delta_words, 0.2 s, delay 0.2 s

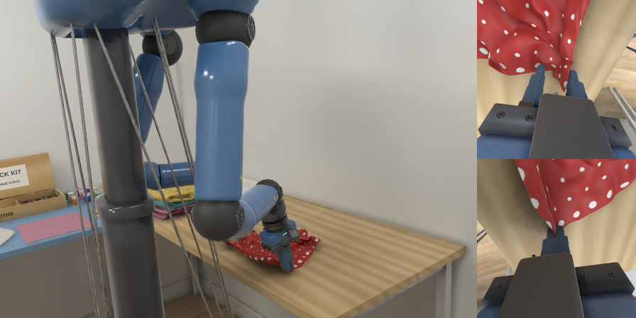R 96 540 1132, 20 97 14, 79 -24 57, 2. L -66 536 1359, 0 100 0, -81 0 -59, 36. Base. Camera 1368, -1 20 98, 100 7 0

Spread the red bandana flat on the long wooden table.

R open 1 L right 10 up 39 away 15 ccw 1 open 5 B500500500
